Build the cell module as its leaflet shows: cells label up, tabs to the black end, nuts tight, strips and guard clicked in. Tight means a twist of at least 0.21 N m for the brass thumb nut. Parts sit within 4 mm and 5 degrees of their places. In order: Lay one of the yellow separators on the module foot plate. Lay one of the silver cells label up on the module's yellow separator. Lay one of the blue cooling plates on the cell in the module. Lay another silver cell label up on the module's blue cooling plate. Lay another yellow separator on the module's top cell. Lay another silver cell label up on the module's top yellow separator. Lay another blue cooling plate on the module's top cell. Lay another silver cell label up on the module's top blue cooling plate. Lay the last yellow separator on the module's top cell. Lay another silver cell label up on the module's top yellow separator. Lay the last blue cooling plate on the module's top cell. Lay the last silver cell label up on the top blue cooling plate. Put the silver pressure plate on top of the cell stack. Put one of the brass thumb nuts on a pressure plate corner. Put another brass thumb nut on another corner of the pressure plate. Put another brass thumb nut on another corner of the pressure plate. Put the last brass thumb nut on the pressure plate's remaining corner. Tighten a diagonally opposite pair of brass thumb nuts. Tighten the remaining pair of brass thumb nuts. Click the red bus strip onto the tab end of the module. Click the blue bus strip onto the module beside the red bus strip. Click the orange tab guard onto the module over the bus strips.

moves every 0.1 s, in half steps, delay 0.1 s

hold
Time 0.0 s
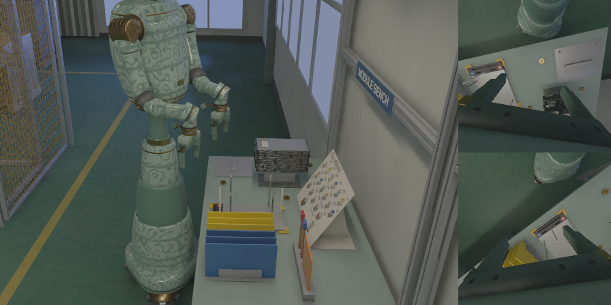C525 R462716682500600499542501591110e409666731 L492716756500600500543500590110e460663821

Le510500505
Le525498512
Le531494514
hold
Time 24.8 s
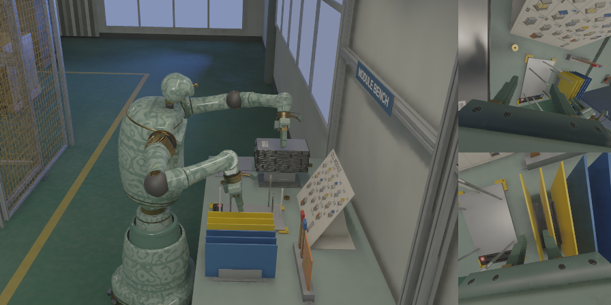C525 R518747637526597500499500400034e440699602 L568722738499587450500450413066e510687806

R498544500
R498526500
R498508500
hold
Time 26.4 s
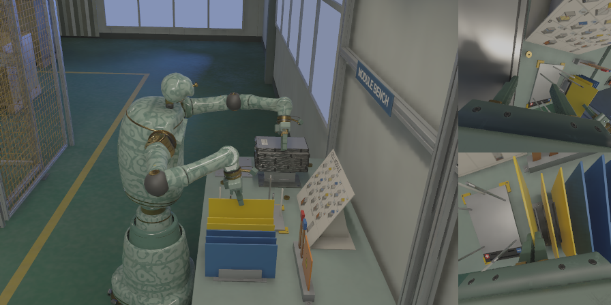C525 R518734638526597503499504400004e442696602 L571732754500586450500450414065e509693819

R519400519520500499500e524468508 L499492516
R524406526534498498500e521468509 L498482496
R530428528542500497500e516478505 L498464496498500498500
R532448532546500497500 L497454514494498498500
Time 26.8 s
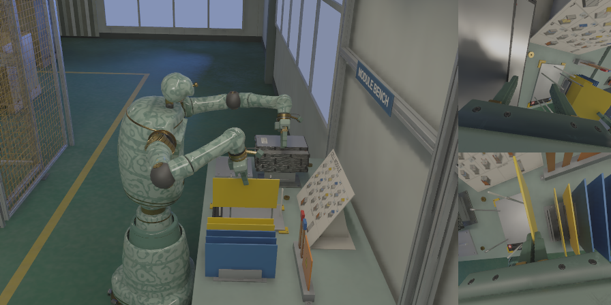C525 R524715643526593526500527404004e447690604 L571729755500586449500449414066e509691820

R531464554548500499500 L499460548486494495500
R525478578546500499500 L499478578477490490500
R518498593536502498500 L500492594473488488500
R510516599528500498500 L498494594471488488500
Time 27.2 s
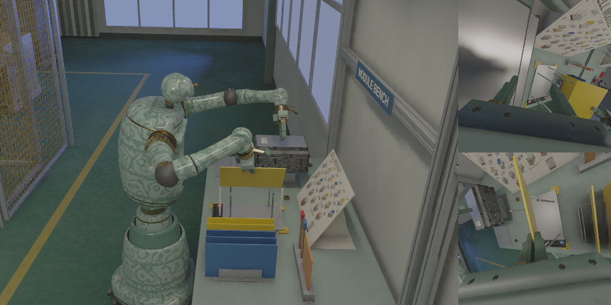C525 R529710659526580554500556417004e451689605 L571723770510577437502437422066e502695837

R502536590522500499500 L498494592471488488500
R501554574516500501500 L498496594471488488500
R499570550510500501500 L498496594471488490500
R498580530 L498496592471488490500
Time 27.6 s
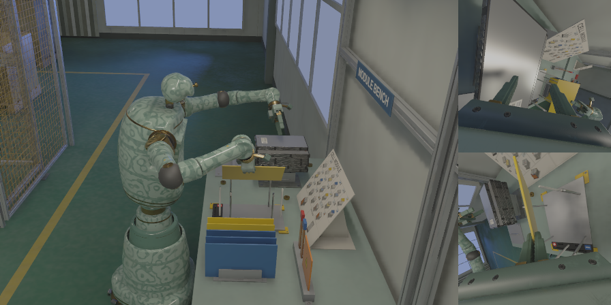C525 R530721675526573564499566425004e453692605 L570722791523560424502421438066e490704854

R497576514e498510496 L498504586467488490500
R497566508502500500500 L499516576462490492500
R498538504 L500534554456494495500
L502550530452496497500
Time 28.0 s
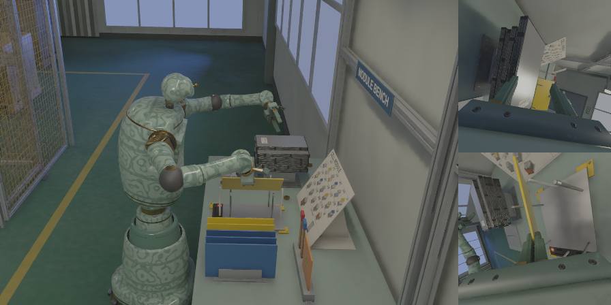C525 R530735677526572564499567426004e454695605 L570726807532535412500407463066e480714862

R496500500 L501556514454498499500
L500550506462500502500
L500532502478500501500
hold
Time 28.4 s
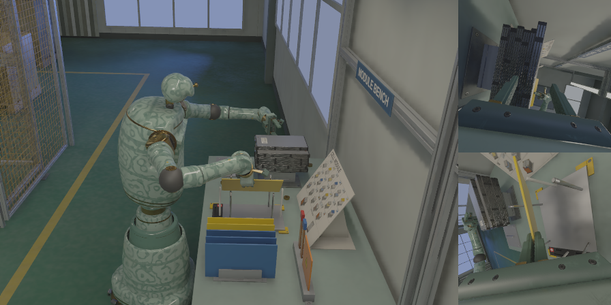C525 R530735677526572564499567425004e453695605 L570736810533510406500401489066e480725859

hold
hold
hold
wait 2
L498498498
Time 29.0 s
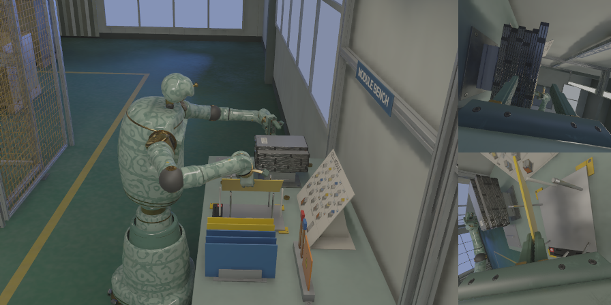C525 R530735677526572564499567425004e453695605 L570736809533510406500401489066e480725858

R500498500
hold
hold
hold
R498524506 L503500486496500500500
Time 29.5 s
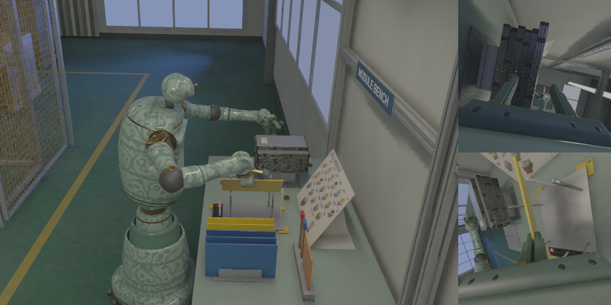C525 R530735677526572564499567425004e454695605 L570736809533510406500401489066e480725858

R497550514502498498500 L506502470492500499500
R497564516 L508504464490498501500
R497566514 L506502464490498501500
R497564514 L506500466490498499500
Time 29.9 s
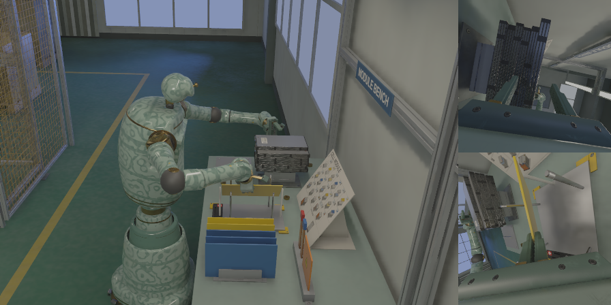C525 R530747680526571565500567426004e456698605 L572737803534505406501400495066e481729856

R499560514 L506500470492498499500
R499546512 L503502480
R499530510
R498514506
